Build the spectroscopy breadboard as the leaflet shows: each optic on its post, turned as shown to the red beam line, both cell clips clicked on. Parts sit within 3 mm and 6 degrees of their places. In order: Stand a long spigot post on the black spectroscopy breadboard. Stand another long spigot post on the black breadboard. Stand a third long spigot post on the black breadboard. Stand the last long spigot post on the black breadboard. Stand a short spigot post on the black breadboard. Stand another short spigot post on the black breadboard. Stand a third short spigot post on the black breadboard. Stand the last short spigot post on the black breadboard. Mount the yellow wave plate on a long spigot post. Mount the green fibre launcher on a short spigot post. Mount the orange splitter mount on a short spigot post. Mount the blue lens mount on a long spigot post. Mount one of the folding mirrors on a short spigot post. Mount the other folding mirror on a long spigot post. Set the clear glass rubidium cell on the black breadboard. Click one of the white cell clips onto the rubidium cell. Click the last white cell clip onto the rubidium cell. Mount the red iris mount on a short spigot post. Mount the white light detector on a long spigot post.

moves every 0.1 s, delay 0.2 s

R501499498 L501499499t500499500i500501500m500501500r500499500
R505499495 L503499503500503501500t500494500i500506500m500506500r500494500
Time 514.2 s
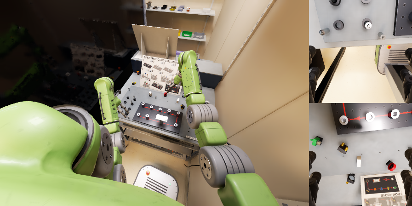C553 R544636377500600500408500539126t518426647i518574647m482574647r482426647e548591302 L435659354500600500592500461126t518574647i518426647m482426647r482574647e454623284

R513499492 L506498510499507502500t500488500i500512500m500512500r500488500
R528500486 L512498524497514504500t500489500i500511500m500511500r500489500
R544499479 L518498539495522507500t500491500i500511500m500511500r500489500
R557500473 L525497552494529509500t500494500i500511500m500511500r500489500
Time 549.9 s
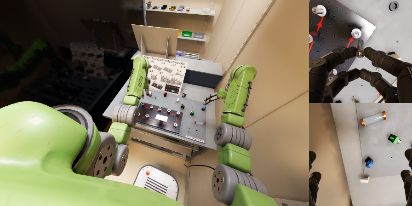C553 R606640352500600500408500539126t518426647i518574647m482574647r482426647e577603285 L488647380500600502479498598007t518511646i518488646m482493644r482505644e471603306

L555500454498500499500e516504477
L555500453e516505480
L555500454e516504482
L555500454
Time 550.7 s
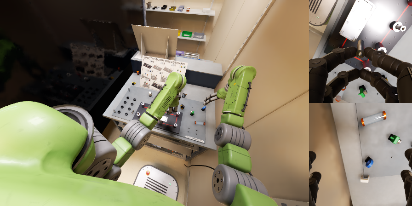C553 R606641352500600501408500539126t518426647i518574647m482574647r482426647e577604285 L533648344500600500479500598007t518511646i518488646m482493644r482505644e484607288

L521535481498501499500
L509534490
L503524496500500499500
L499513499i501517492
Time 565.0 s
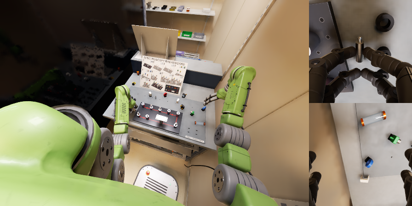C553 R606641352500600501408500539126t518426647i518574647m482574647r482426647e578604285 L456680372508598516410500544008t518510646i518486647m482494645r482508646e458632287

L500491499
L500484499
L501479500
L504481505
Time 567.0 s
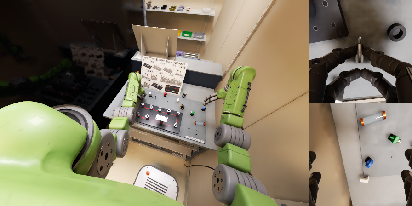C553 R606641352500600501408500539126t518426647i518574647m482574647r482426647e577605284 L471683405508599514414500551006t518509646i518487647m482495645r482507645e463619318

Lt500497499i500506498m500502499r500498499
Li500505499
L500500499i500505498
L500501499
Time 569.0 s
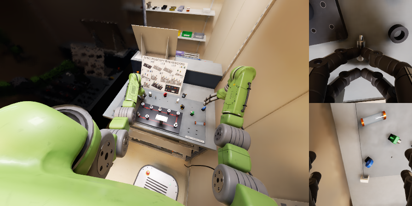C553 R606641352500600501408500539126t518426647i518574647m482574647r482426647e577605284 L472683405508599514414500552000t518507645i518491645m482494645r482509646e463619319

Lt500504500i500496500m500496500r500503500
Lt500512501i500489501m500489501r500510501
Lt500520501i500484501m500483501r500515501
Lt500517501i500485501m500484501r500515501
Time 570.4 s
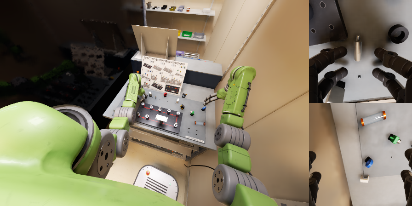C553 R606641352500600501408500539126t518426647i518574647m482574647r482426647e577605284 L472683405508599514414500551039t518528646i518472647m482472646r482528647e463619319

L501493498489499506500
L501498497490499506500
hold
hold
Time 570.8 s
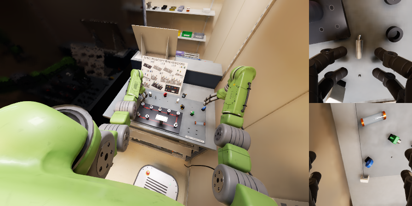C553 R606641352500600501408500539126t518426647i518574647m482574647r482426647e577605284 L471680404501600501413500550039t518528646i518472647m482472646r482528647e465611326

hold
hold
hold
Lt500501500i500499500r500501500
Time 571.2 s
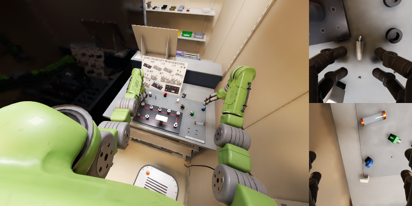C553 R606641352500600501408500539126t518426647i518574647m482574647r482426647e577605284 L472680404500600500413500550039t518528646i518472647m482472646r482528647e465611327

Lt500508503i500492502m500492502r500508502
Lt500523505i500477504m500477504r500523504
Lt500536502i500463502m500465502r500535502
Lt500535497i500464497m500467498r500534498
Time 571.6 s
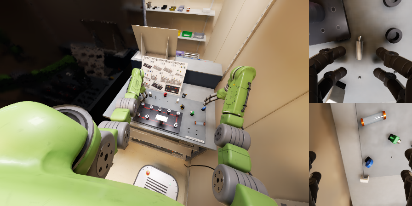C553 R606641352500600501408500539126t518426647i518574647m482574647r482426647e577604284 L472680404500600500413500550058t518538650i518463649m482463649r482537649e465610327

Li500476496m500475496r500525496
Lt500510497
Lt500505499r500506498
hold
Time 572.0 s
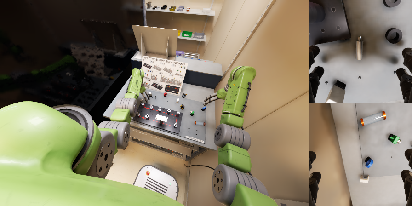C553 R606641352500600501408500539126t518426647i518574647m482574647r482426647e577605284 L472680404500600500413500550126t518572647i518428647m482428647r482572648e465611327

Lt500501500
Lt500492500i500503500m500503500r500497500
Lt500487500i500509500m500509500r500491500
Lt500488500i500511500m500512500r500488500
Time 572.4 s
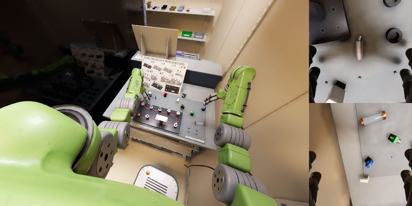C553 R606641352500600501408500539126t518426647i518574647m482574647r482426647e577605284 L472680404500600500413500550126t518573647i518427647m482427647r482573647e465610327

Lt500491499i500510499m500511499r500489499
Lt500494500i500510500m500511500r500489500
Lt500496500i500511500m500511500r500489500
Lt500496500i500511500m500512500r500488500
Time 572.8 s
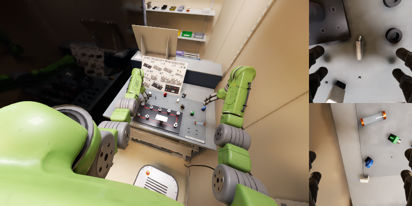C553 R606641352500600501408500539126t518426647i518574647m482574647r482426647e577605284 L472680404500600500413500550101t518558647i518441647m482442647r482558647e465611327

Lt500494500i500511500m500511499r500489499
Lt500493500i500511496m500512494r500488494
Lt500492500i500511491m500512488r500488488
Lt500492499i500512486m500513486r500487486
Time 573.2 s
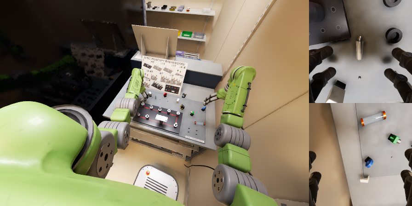C553 R606641352500600501408500539126t518426647i518574647m482574647r482426647e577605284 L472680404500600500413500550080t518551647i518455646m482457645r482543645e465611327

Lt500491495i500511488m500511490r500489490
Lt500491491i500511492m500510495r500490495
Lt500491488i500510497m500509498r500491498
Lt500489489i500510499m500506499r500494499
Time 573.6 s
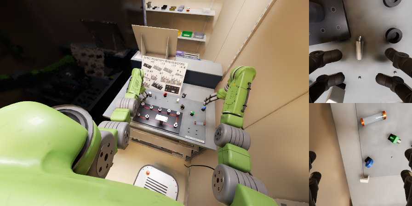C553 R606641352500600501408500539126t518426647i518574647m482574647r482426647e577605284 L472680404500600500413500550053t518540642i518470632m482472631r482528631e465611327

Lt500490493i500505500m500505500r500495500
Lt500492497i500505500m500505500r500495500
Lt500493499
Lt500494500
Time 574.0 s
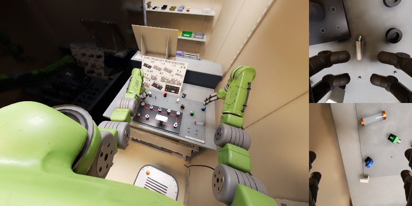C553 R606641352500600501408500539126t518426647i518574647m482574647r482426647e577605284 L472680404500600500413500550032t518527631i518479631m482479631r482521631e465611327

Lt500495500
Lt500496500
Lt500499499i500503499m500503499r500497499
Lt500498498i500507497m500506497r500494497
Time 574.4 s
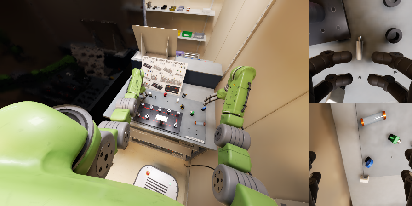C553 R606641352500600501408500539126t518426647i518574647m482574647r482426647e577605284 L472680404500600500413500550023t518520631i518481631m482481630r482518630e465611327

Lt500499500i500499500m500499500r500501500
Li500498501
hold
Lm500499501
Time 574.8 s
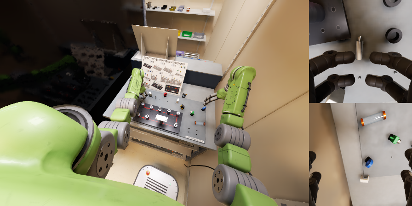C553 R606641352500600501408500539126t518426647i518574647m482574647r482426647e577605284 L472680404500600500413500550020t518519630i518483630m482483630r482517630e465611327

Li500499500
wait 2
L500498497
hold
L500499498
hold
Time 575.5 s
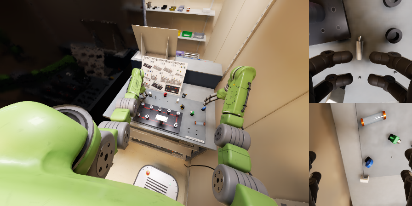C553 R606641352500600501408500539126t518426647i518574647m482574647r482426647e577605284 L472680404500600500413500550021t518519631i518481630m482482631r482519630e465611326

hold
L503500501500501500500
L507502505500504500500
L509506506500505500500
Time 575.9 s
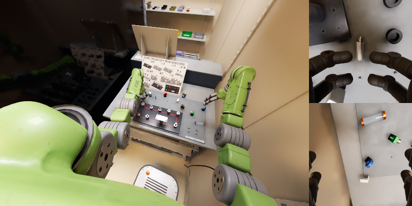C553 R606641352500600501408500539126t518426647i518574647m482574647r482426647e577605284 L472680404500600500414500550021t518519631i518481630m482482631r482519630e465610327

L506511504500504500500
L503510501
hold
hold
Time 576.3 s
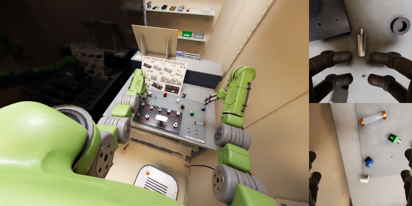C553 R606641352500600501408500539126t518426647i518574647m482574647r482426647e577605284 L474684407500600499416500555021t518519631i518481630m482482631r482519630e467608331

hold
hold
L499504498
L500509498501501500500
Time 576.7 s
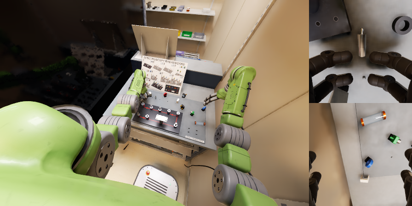C553 R606641352500600501408500539126t518426647i518574647m482574647r482426647e577605284 L475684407500600500416500555021t518519631i518481630m482482631r482519630e467608331

L500511498
L500509498
L500505498
L500503498
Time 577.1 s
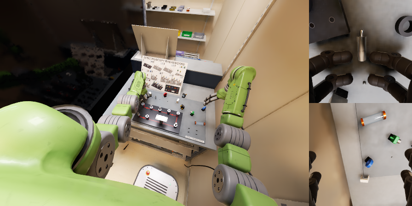C553 R606641352500600501408500539126t518426647i518574647m482574647r482426647e577605284 L474689407500600500417500556021t518519631i518481630m482482631r482519630e467608331

L500502498
L500501498
hold
L500500498
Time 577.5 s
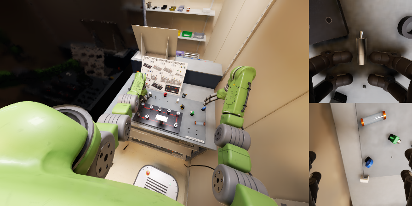C553 R606641352500600501408500539126t518426647i518574647m482574647r482426647e577605284 L474690407500600500417500556021t518519631i518481630m482482631r482519630e467608332

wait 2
Lt500495500i500505500m500505500r500495500
hold
Lm500505500
Lt500497500i500505500m500505500r500495500
Lm500505500r500495500
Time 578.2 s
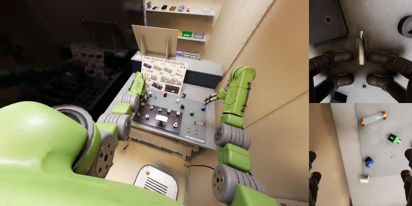C553 R606641352500600501408500539126t518426647i518574647m482574647r482426647e577605284 L475690407500600501417500556014t518514630i518485630m482485630r482515630e467608332

Lt500497500i500505500m500505500
Lt500502500i500499500m500505500r500495500
Lm500505500r500495500
Lm500505500r500495500
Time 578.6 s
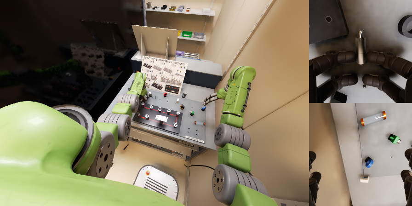C553 R606641352500600501408500539126t518426647i518574647m482574647r482426647e577605284 L475690407500600501417500556010t518513631i518487631m482491631r482510630e467608332

Lt500498499i500502499m500501499r500499499
Lt500495498i500506498m500504497r500497497
Lt500493497i500509496m500507495r500493495
Li500509496m500507496
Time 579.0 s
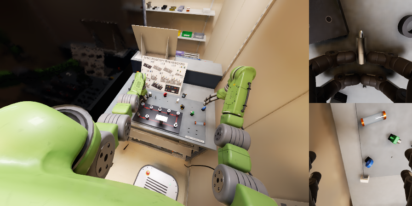C553 R606641352500600501408500539126t518426647i518574647m482574647r482426647e577605284 L475690407500600501417500556011t518514630i518487630m482493630r482507630e467608332

Lm500507496
hold
Lt500495498
hold
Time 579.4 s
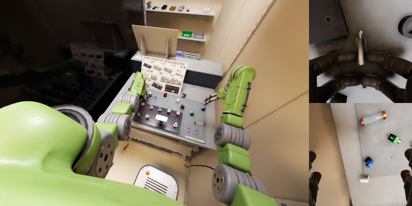C553 R606641352500600501408500539126t518426647i518574647m482574647r482426647e577605284 L474690407500600500417500556008t518512630i518489630m482494629r482506629e467608332

hold
L500497498
L500496498
L500494498
L500492498
L500491497
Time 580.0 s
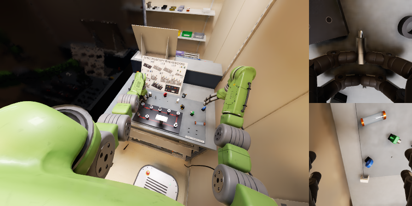C553 R606641352500600501408500539126t518426647i518574647m482574647r482426647e577605284 L475690407500600500417500556007t518512630i518489630m482494629r482506629e467608331

L500491497
L499490498
L500491498
L500494498
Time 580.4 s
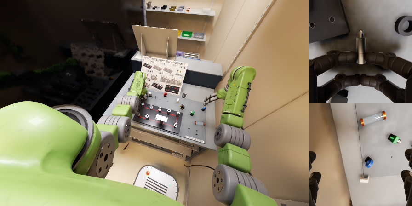C553 R606641352500600501408500539126t518426647i518574647m482574647r482426647e577605284 L475686407500600501417500556007t518512630i518489630m482494629r482506629e467609330

hold
hold
L500490498
L502479498501502500500
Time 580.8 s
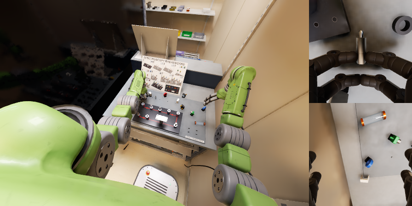C553 R606641352500600501408500539126t518426647i518574647m482574647r482426647e577605284 L474685407500600501417500556007t518512630i518489630m482494629r482506629e467609330

L510461494503509499500
L520446488507518499500
L532436482512530500500
L542436477516539501500
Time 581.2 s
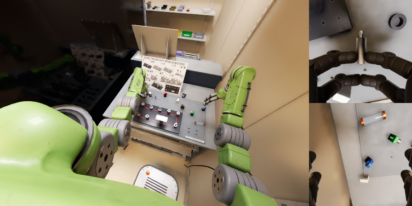C553 R606641352500600500408500539126t518426647i518574647m482574647r482426647e577604284 L477674405501600504422498563007t518512630i518489630m482494629r482506629e468610323

L547448474519545503500
L548465473521546506500
L547484473522546510500
L546496474523545513500
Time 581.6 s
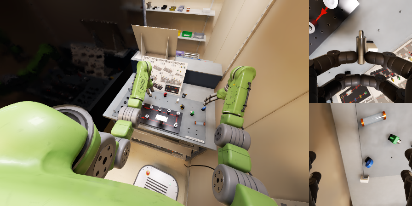C553 R606641352500600501408500539126t518426647i518574647m482574647r482426647e577604285 L494650398507596527467477591007t518512630i518489630m482494629r482506629e472616307

L545503474524543515500
L544505474525541518500e499521457
L542506475526539521500e497517459
L541506477527537523500
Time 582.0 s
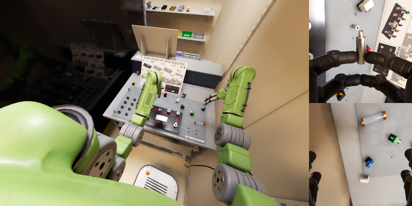C553 R606641352500600500408500539126t518426647i518574647m482574647r482426647e577604285 L513648388514585551532447579007t518512630i518489630m482494629r482506629e474626288

L540507479527535525500
L540508480528533527500
L539508482529530530500
L538507484530527532500
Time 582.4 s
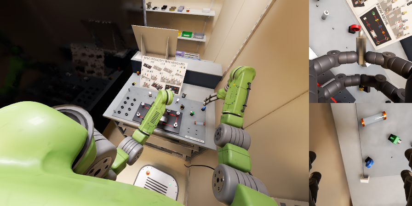C553 R606641352500600501408500539126t518426647i518574647m482574647r482426647e577605285 L530651380520567572581447527007t518512630i518489630m482494629r482506629e472632276

L538506485530525533500
L538505486530522534500
L536503487529518534500
L533502488527514531500
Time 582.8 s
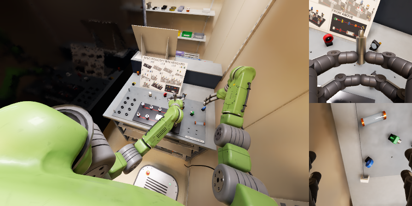C553 R606641352500600501408500539126t518426647i518574647m482574647r482426647e577605285 L547653374525543587597491477007t518512630i518489630m482494629r482506629e472635271

L524501491520509523500
L515500495513505515500
L506499497506502507500
L501499499502501502500t500494496i500507497
